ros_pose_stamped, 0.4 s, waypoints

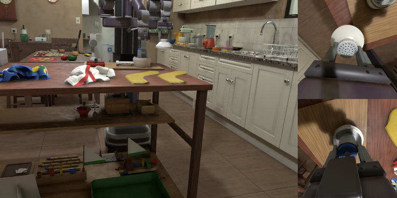R 557 15 967, -1 0 -100, 100 0 -1, 59. L 443 192 1042, 0 0 -100, -51 -86 0, 57. Base. Camera 2162 -284 1091, -94 21 -26, 21 98 4
right_pose: {position: {x: 0.5568, y: 0.0153, z: 0.9671}, orientation: {x: -0.708, y: -0.706, z: 0.001, w: 0.003}}
right_gripper: {position: 0.0592}
left_pose: {position: {x: 0.4432, y: 0.1916, z: 1.0418}, orientation: {x: 0.964, y: -0.265, z: 0.002, w: 0.000}}
left_gripper: {position: 0.0573}
base: {forward: 0.0000, left: 0.0000, turn_left: 0.000}

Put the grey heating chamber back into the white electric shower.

right_pose: {position: {x: 0.5569, y: 0.0153, z: 0.9475}, orientation: {x: -0.708, y: -0.706, z: 0.000, w: 0.002}}
right_gripper: {position: 0.0492}
left_pose: {position: {x: 0.4431, y: 0.1916, z: 1.0420}, orientation: {x: 0.964, y: -0.265, z: 0.003, w: 0.000}}
left_gripper: {position: 0.0472}
base: {forward: 0.0000, left: 0.0002, turn_left: 0.000}
